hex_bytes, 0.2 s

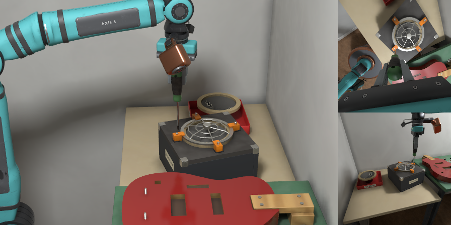R 12 704 1525, 0 100 0, 97 0 -23, 31. Base. Camera 1814, -1 47 88, 100 2 0

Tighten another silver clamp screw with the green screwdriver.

7C78877EE7EE80E31FCBC800800800
